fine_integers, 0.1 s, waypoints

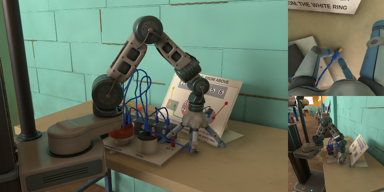R 542 -34 16, -5 3 -100, -49 -87 0, 25, tips 0 -22 157, 124 0 138, 0 22 157, -124 0 138. Base. Camera -78 -905 529, 41 87 -27, 90 -43 -2
54160,-3373,1559,-30269,7944,896,2467,0,-2152,15709,12377,0,13822,0,2215,15742,-12399,0,13817,0,0,0

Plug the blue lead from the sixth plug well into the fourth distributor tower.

54173,-3352,1003,-30200,8128,986,2473,0,-2062,15720,12335,0,13855,0,2226,15739,-12304,0,13856,17,1,6
